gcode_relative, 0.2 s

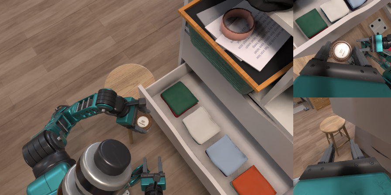R 306 78 624, 48 76 -44, 85 -53 -1, 49. L 357 194 792, 38 -37 -85, -71 -71 0, 71. Camera 245 -85 1721, 17 35 -92, 82 -57 -6

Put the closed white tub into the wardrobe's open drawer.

T1 G91 G1 X11.4 Y-21.5 Z16.8 A-5.7 B3.5 C-3.9 S9.3
T2 G91 G1 X6.7 Y2.3 Z42.0 A0.1 B0.0 C-0.4 S60.7
